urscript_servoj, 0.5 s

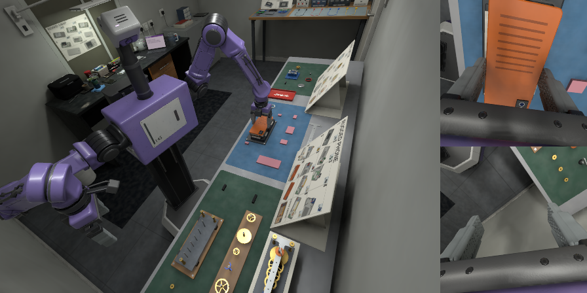R joints 157 85 55 116 44 154 -107, 370 -389 292, 0 0 -100, 97 -25 0, 94. L joints 154 5 -34 131 31 -31 -125, 332 423 62, 0 0 -100, 98 20 0, 77. Torso joints 714. Base. Camera 822 -306 801, -54 45 -71, 74 66 -14
servoj([2.7349, 1.4800, 0.9517, 2.0275, 0.7631, 2.6924, -1.8697]) # right
rq_move(0) # right
servoj([2.6888, 0.0884, -0.5900, 2.2793, 0.5471, -0.5404, -2.1757]) # left
rq_move(46) # left
set_torso([0.714])
set_base([0.000, 0.000, 0.0000])

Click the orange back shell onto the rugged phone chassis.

servoj([2.7370, 1.4790, 0.9521, 2.0271, 0.7617, 2.6964, -1.8721]) # right
servoj([2.7872, -0.1996, -0.2005, 2.4086, 0.7128, -0.5540, -1.8644]) # left
rq_move(73) # left
set_base([0.000, 0.000, -0.0002])
